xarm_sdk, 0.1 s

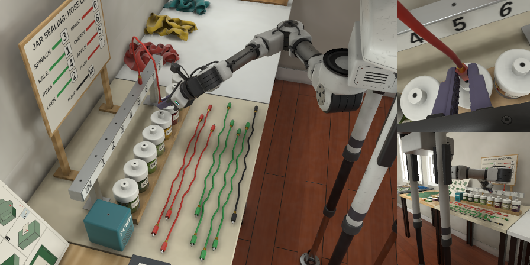R 789 -44 973, 75 -7 -66, -9 -100 0, 13. Base. Camera 381 1006 1896, 19 -70 -69, -97 -26 0
arm.set_servo_cartesian([789.2, -43.9, 972.9, -179.9, -49.0, -5.1])
arm.set_gripper_position(103)
base.move(0.0, 0.0, 0.0)

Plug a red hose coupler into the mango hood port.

arm.set_servo_cartesian([789.1, -43.9, 971.9, -179.8, -48.9, -5.2])
arm.set_gripper_position(1)
